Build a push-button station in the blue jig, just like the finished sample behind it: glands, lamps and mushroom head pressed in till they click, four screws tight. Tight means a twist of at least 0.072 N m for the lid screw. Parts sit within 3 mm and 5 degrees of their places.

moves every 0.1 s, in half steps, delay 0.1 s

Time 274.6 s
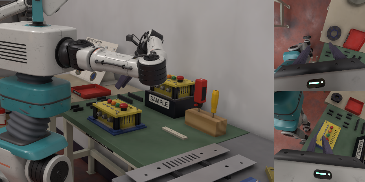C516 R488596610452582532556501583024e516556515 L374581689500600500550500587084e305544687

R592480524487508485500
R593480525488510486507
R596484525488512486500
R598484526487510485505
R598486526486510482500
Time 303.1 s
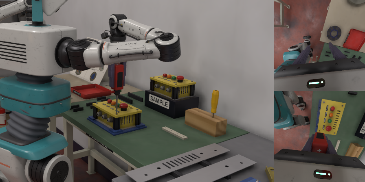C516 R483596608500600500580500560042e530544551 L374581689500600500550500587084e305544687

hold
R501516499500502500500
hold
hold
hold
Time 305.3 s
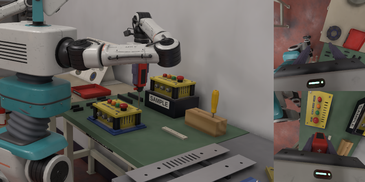C516 R510593615499600500577500563042e529548545 L374581689500600500550500587084e305544687

R601500529503504497500e502496513
R601500529e504500520
R601498529e504496528
R601500529500502497500
R602500530
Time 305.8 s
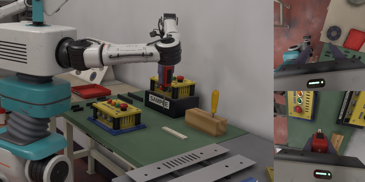C516 R539594622499600500579500562042e530547550 L374581689500600500550500587084e305544687

R601502529501502499500
R601500529503502497500
R599498528501502496500
R592498527501502496500
R569500522
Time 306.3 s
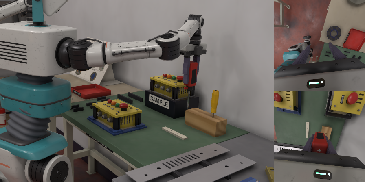C516 R567595629499600501580500560042e531545566 L374581689500600500550500587084e305544687

R548498516
R524496509
R506496505501502499500
hold
R499496501500500500500
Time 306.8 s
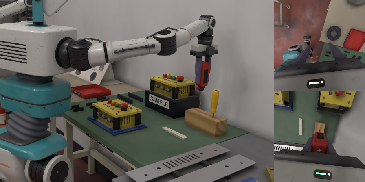C516 R578595633501600501581499559042e529544577 L374581689500600500550500587084e305544687

hold
hold
R499506501
R499512501
R499514501
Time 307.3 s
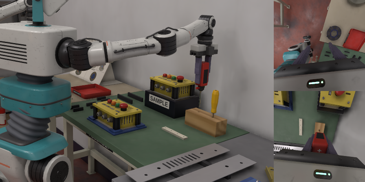C516 R578596633501600501581499559042e529544577 L374581689500600500550500587084e305544687

R499512501
R499506499
R499500499
R500498500
hold
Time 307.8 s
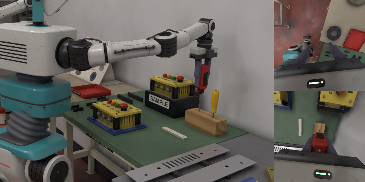C516 R578599633501600501581499559042e529545576 L374581689500600500550500587084e305544687

R500502500
R500520500
R500540500
R500554500
R500556500
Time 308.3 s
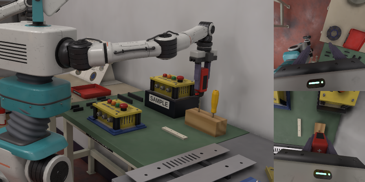C516 R578604633501600501581499559042e530548575 L374581689500600500550500587084e305544687

R500546500
R499532501500500500518
R499516501
hold
hold
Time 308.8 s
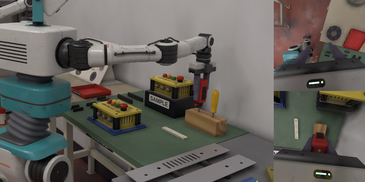C516 R578615633501600501581499559042e530552574 L374581689500600500550500587084e305544687

hold
hold
hold
hold
R500476500
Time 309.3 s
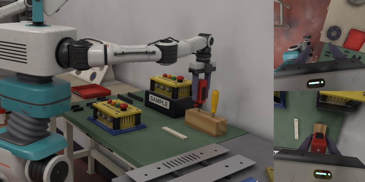C516 R578615633501600501581499559060e530552574 L374581689500600500550500587084e305544687

R500450500
R500428500
R500414500
R497406500
R486412501
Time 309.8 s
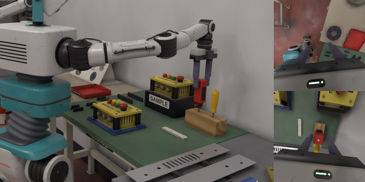C516 R578597633501600501581499559060e529546576 L374581689500600500550500587084e305544687

R456442495
R426476484
R415494469e509506413
R413500462e504506418
R413502459500500503500e502514429
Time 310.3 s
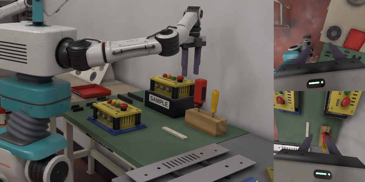C516 R562586629502600501581498559060e530542565 L374581689500600500550500587084e305544687

R420502460
R439504469
R459504479
R478502488
hold
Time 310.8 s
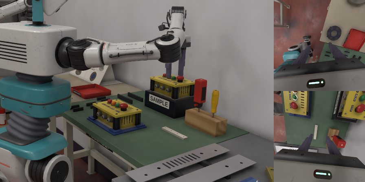C516 R545587620502600501581498559060e530545551 L374581689500600500550500587084e305544687

hold
hold
hold
hold
hold
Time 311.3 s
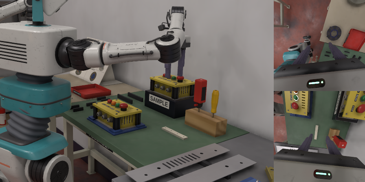C516 R545587620501600501581499559060e530545550 L374581689500600500550500587084e305544687

hold
hold
hold
hold
hold
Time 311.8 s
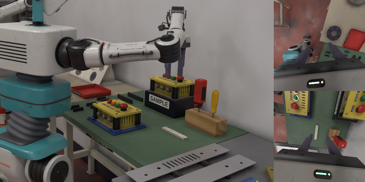C516 R545587620501600501581499559060e530545550 L374581689500600500550500587084e305544687

done
